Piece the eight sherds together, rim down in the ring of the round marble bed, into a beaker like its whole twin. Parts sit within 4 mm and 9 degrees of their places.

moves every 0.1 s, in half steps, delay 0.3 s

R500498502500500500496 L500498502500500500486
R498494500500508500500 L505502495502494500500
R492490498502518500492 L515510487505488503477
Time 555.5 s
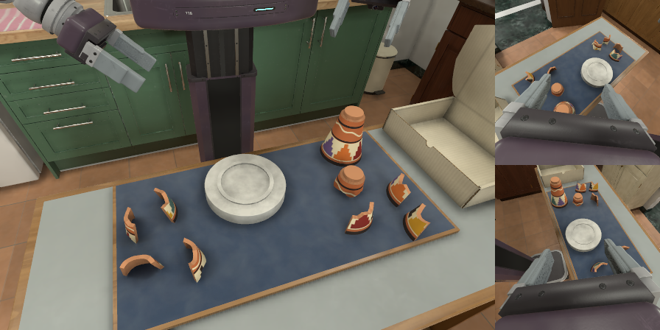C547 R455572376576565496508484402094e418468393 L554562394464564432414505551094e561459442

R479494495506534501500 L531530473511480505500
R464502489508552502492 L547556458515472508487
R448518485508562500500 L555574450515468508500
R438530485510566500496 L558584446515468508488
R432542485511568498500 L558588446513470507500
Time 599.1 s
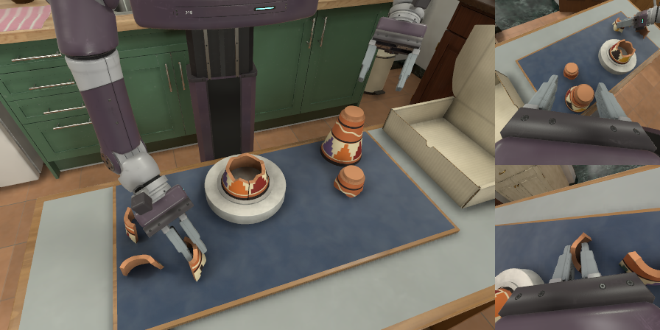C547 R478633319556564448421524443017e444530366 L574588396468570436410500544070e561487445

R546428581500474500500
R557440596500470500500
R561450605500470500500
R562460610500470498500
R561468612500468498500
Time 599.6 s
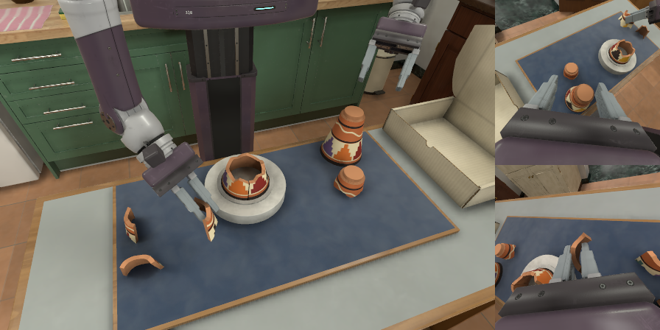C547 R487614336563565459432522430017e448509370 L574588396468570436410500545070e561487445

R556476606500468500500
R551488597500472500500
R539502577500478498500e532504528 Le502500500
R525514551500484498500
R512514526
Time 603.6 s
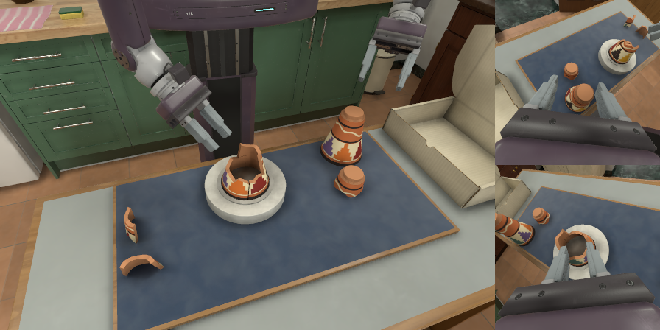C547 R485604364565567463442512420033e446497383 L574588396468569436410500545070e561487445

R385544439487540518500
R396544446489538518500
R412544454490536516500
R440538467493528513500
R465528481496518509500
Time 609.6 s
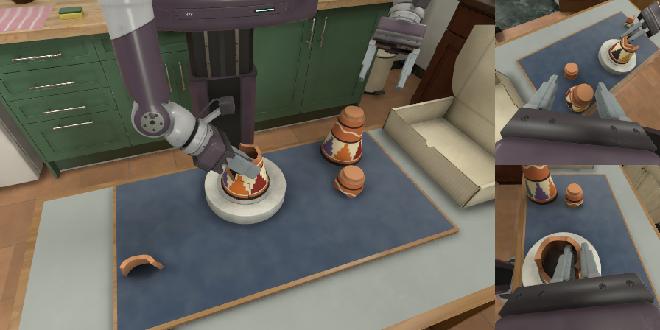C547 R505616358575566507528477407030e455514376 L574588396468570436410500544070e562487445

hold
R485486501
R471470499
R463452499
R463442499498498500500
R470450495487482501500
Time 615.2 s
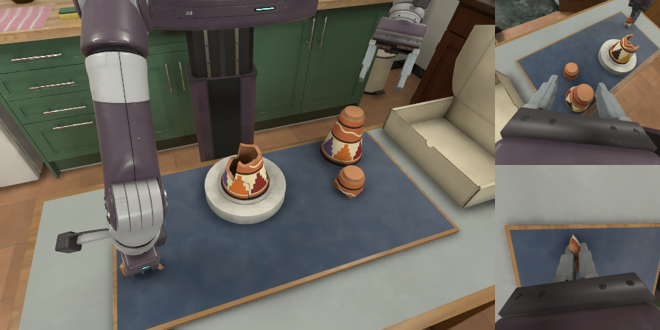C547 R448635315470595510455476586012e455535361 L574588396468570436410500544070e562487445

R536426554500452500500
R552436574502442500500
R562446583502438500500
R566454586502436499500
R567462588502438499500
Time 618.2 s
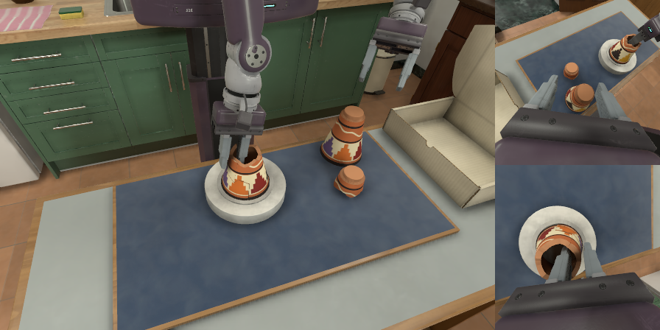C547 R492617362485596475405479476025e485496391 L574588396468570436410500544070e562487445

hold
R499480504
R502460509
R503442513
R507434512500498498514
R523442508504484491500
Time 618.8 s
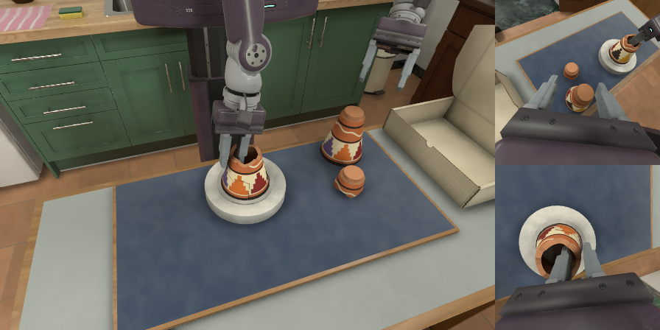C547 R492614362485596475405479476025e485492393 L574588396468570436410500544070e562487445

R542458504506466483515
R565482503506450475500
R584504502505442470512
R596514503504438468500
R600518504502436467511
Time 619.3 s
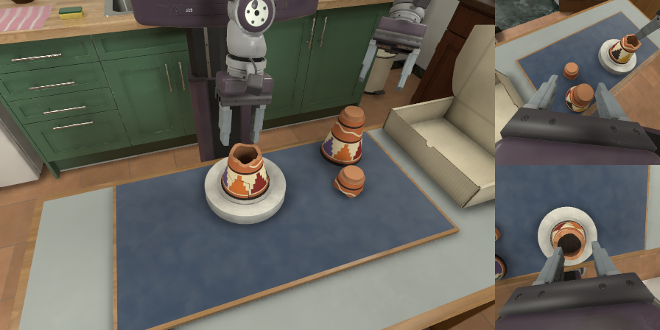C547 R498601364495597476408486464053e483481396 L574588396468570436410500545070e562487445

R604520505498436465500
R603522507496438464508
R603524507494438464500
R601526506491438461500
R595526507487442460500
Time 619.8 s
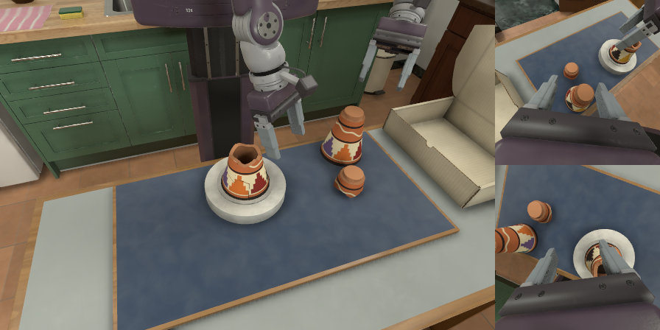C547 R523605365533594486441509419076e484488393 L574588396468570436410500544070e562487445

R591526508485444459500
R574526508485450461500
R558524508486458466500
R538522505488470472500
R522518503492484482500
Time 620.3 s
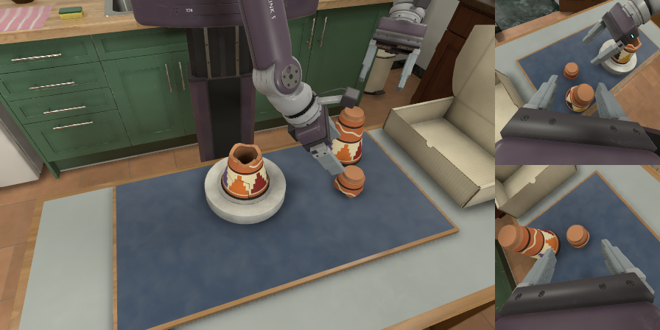C547 R553613367566575508502509400084e489514387 L574588396468570436410500544070e561487445

R507510504496492491500
hold
hold
hold
R503514503500502500500
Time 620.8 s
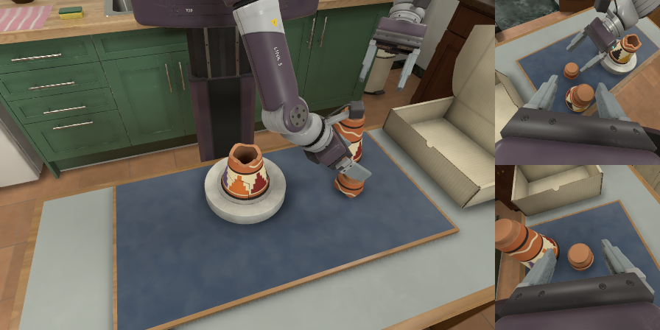C547 R561618368575564517523500403084e489525386 L574588396468570436410500544070e561487445

R507532504
R513542507
R517542508500500498500
R519538507
R517528506
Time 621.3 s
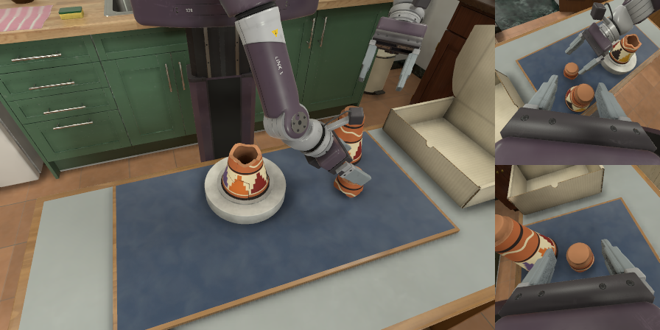C547 R563624368575564517522501402084e490531386 L574588396468570436410500544070e561487445

R509514504
R501504502500502500460
R498500501500502500460
R497498503500500500460
R498498501498500500460
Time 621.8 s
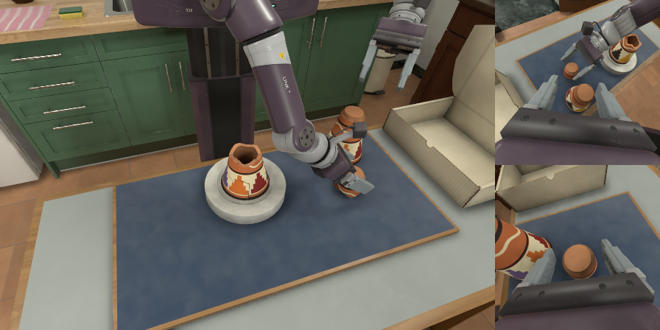C547 R567631369575564517522501402083e492539388 L574588396468570436410500544070e561487445

R498494501498500500490
R498482500500500500490
R496464501500500500490
R480440499
R459420498
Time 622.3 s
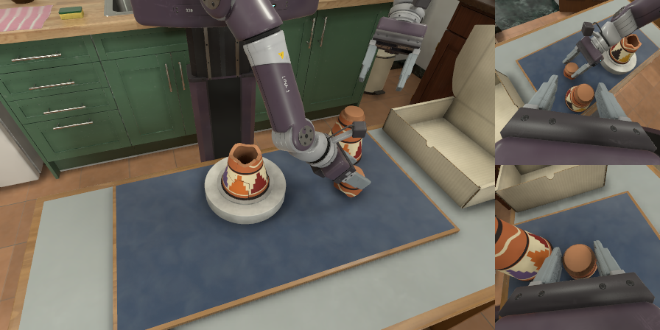C547 R566630369575564517521500402059e492539388 L574588396468570436410500544070e561487445

R433418498
R410424497e455408483 Le500500500
R398432496
R394438495
R392446496
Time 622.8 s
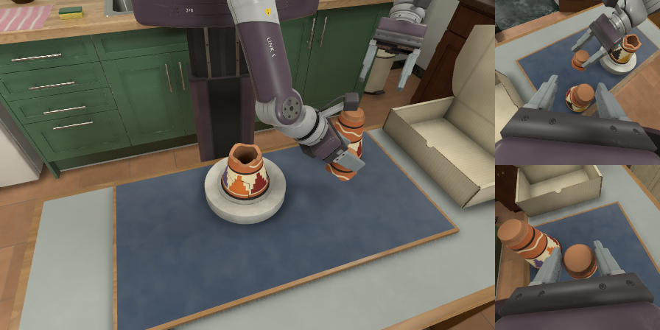C547 R556613368575564516521500402059e488521387 L574588396468569436410500545070e562487445

R390450496
R388456495
R388462495
R398474498500498502500
R410486499
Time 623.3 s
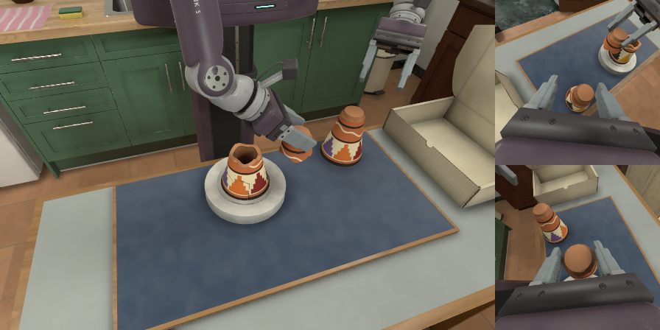C547 R524597366575564516521500402059e466498384 L574588396468569436410500545070e562487445

R436500499
R463510499
R484510500
hold
hold
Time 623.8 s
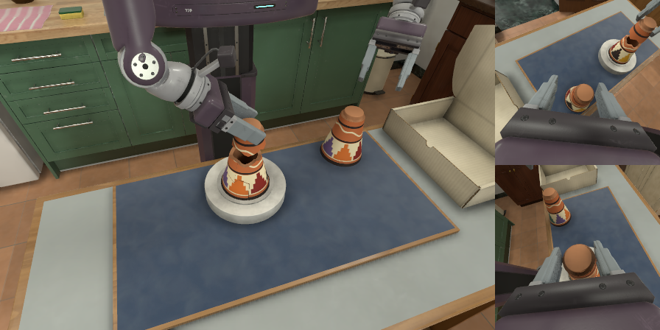C547 R504595366575564516521500402058e454494382 L573588396468570436410500544070e562487445

hold
hold
hold
R500510502502502499500
R500524502504504499500
R500524502
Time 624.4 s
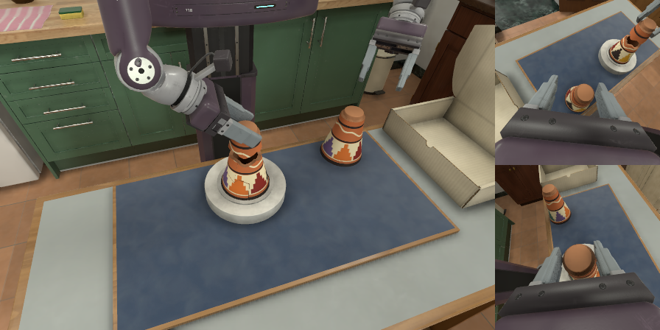C547 R503595366575565516521500402059e453495381 L574588396468570436410500544070e562487445

R498518501
R497512503
R498508501
R498502501
R500498502500500500522
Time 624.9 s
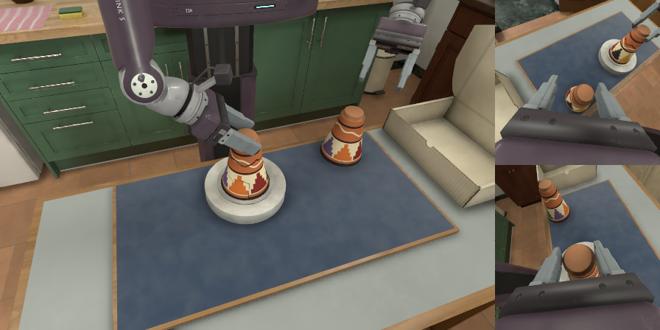C547 R503601366575564516520502402058e454500379 L574588396468570436410500544070e562487445

hold
hold
R497498503
hold
R498498501
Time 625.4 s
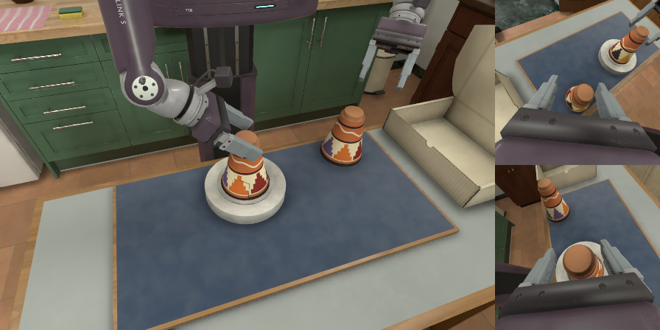C547 R504601365575564516520502402080e454501379 L574588396468570436410500544070e562487445

hold
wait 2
R488486499
R476472496
R468460496
R464452495500500500506
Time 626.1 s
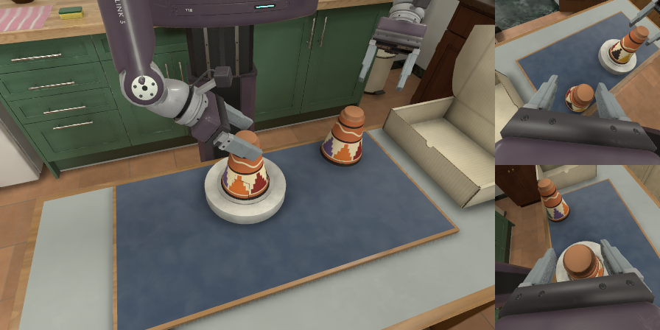C547 R503600365575564516520502402080e453499379 L574588396468570436410500544070e562487445

R457436492
R447428489500498500507
R427436486
R412452483
R410468482
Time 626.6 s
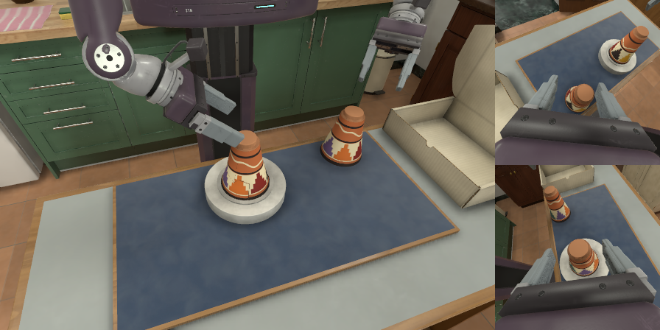C547 R492586363575564516519501402094e445487383 L574588396468570436410500545070e562487445

R421480485
R441490488
R463496493
R482498498
R494498501
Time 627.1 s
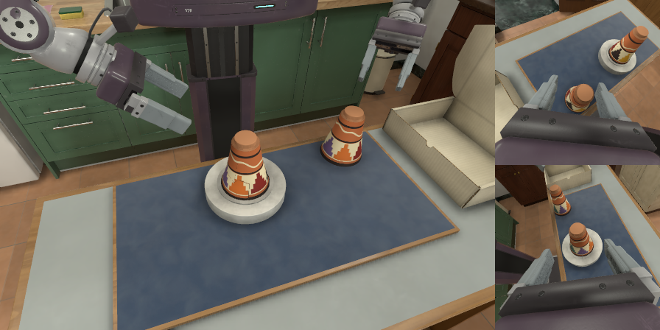C547 R471578359575564516520502402094e432483384 L573588396468570436410500545070e562487445

hold
hold
hold
hold
hold
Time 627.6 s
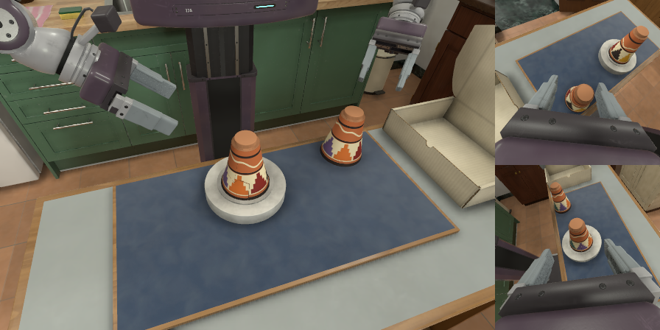C547 R469578358575564517520502402094e431483384 L574588396468570436410500544070e562487445

hold
hold
hold
hold
hold
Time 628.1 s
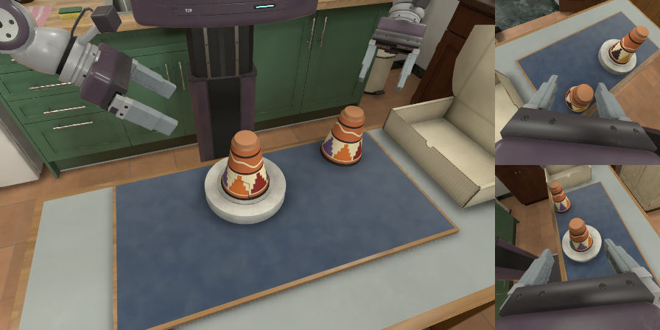C547 R469578358575564517520502402094e431483384 L574588396468570436410500544070e562487445

done
